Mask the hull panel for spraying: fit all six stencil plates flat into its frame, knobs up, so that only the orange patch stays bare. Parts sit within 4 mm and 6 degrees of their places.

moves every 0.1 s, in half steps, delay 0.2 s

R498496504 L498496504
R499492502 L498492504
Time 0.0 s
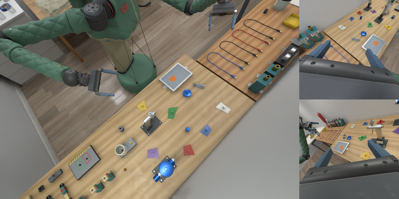C565 R435658345594533494485527405110e274623410 L586660424488555417404516524110e565714559

R499478502e505482489 L499478502e500482496
R499460502e505464489 L499462502e500464496
R498448504e504452491 L498448504e501452494
R498446504e504452491 L498448504e503454495
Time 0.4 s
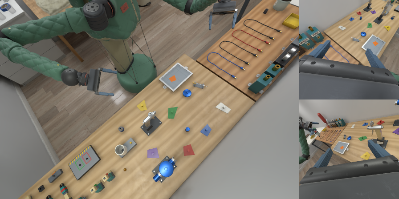C565 R435657345594533494485527405110e274622410 L586659424488555418404515524110e565713559

R498450504e505456489 L499450502e501454494
R499456502e505458489 L499454502e500456496
R499462502e503460488 L498460504e497462496
R499472502e504468486 L498472504e494472499
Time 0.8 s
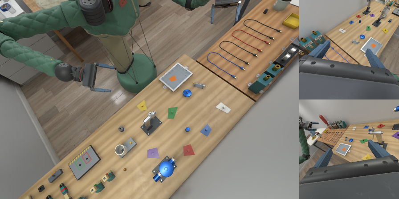C565 R435645345594533494485527405110e274612411 L586647424488555418404516525110e566702559

hold
hold
R500498504
hold
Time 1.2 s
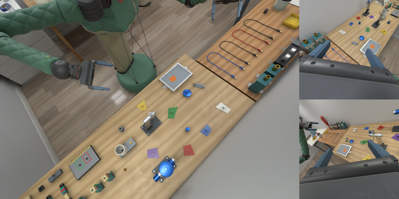C565 R435641345594533494485527405110e274606410 L586643424488555418404516525110e565696559

R498496504
B500499500
B500495500
L499498502 B499489500
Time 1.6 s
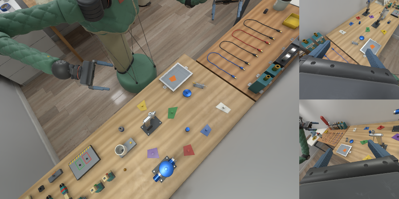C565 R435641345594533494485527405110e274606410 L586643424488555418404516525110e565697559

L498498499 B498483500
B498477500
B498471500
B497465500
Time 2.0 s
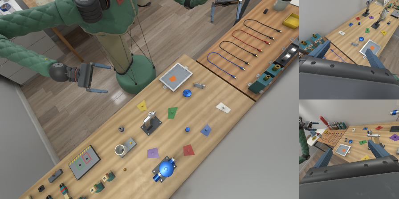C565 R432641340594533494485527405110e272606406 L583643420488555417404515525110e563696555

B497461500
B497456499
B497452499
B496449500
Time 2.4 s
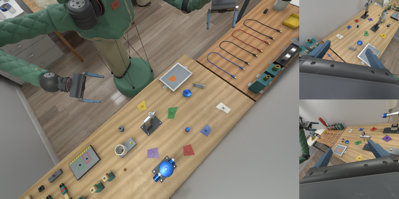C565 R424641327594533494485527405110e265606394 L576643406488555418404516525110e556696543

B496447500
B496445499
B496445499
B495446500
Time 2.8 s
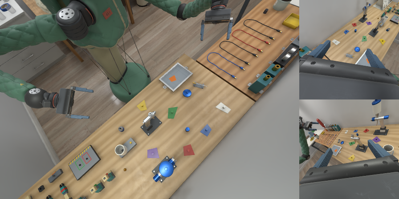C565 R413641308594533494485527405110e254606376 L564643387488555418404516525110e545696524

B495444500
B496446500
B496450499
B496452499
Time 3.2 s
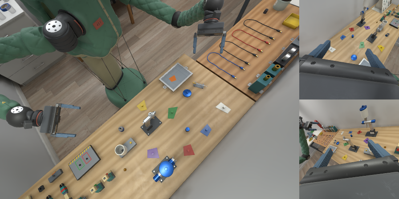C565 R402641291594533494485527405110e241606356 L554643369488555417404515525110e533697504

B497454500
B497459500
B497464500
B498469500
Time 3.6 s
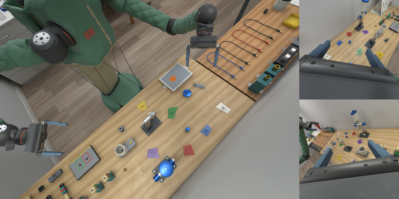C565 R390641270594533494485527405110e231606338 L542643349488555418404516525110e522697486

B498475500
B498480500
B499486500
B500493500
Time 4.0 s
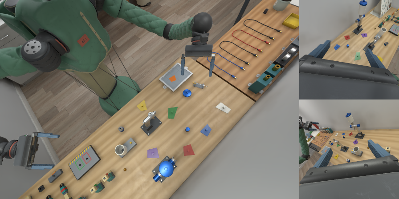C565 R384641259594533494485527405110e224606326 L535643338488555418404516525110e515697474

hold
hold
hold
hold
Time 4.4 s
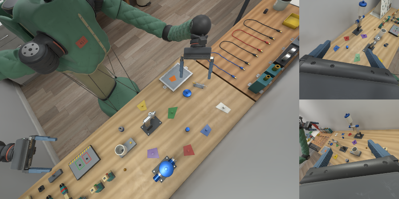C565 R383641257594533494485527405110e222606323 L534643336488555418404516525110e514697471

hold
L481512502502506501493
L467528504502512501485
L451546506504518502500
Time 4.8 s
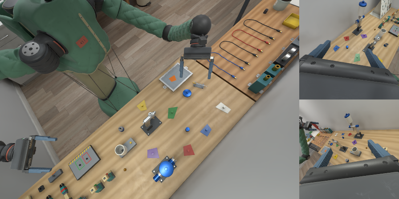C565 R383641257594533494485527405110e222606323 L534643336487555418405515525110e514697470

L436556505504522502493
L429562504505524503500
L428564504505526504492e472536498
L425566505505528503500e471536495
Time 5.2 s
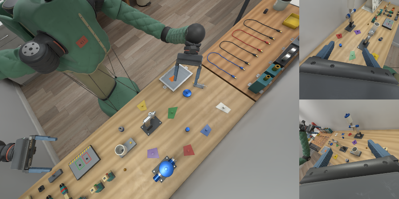C565 R383641257594533494485527405110e222606323 L522654336475557422409513539088e510701472

L425568505505528503500e473534496
L427564505505526503500e477528498
R500496504 L427566505506526501500e476528495
L425566505506526501500
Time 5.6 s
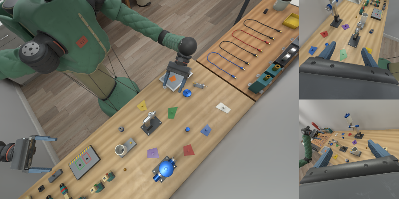C565 R383641257594533494485527405110e222606323 L507669336459560431418510556080e505709473

L427566505506526501500
L425568505506526501500
L427566505507526499500
L427564505507526499500
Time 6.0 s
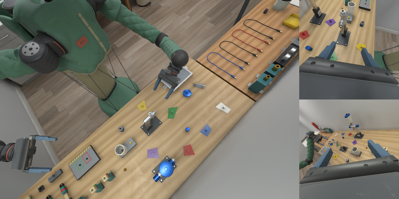C565 R383641257594533494485527405110e222606323 L491684337447563443430506572080e500715474

L425566505507526499500e475524484
L428564504504526500500
L431562505505526498500
L440558505505522498500
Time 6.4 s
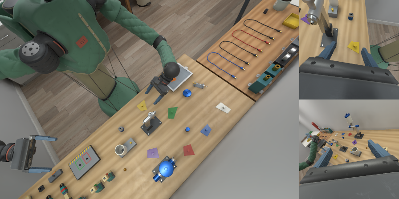C565 R383641257594533494485527405110e222606323 L475698337438565457445503584080e495720472

L452552504504518500500
L469540505503514499500
L482528505501510498500
L492514503501506498500
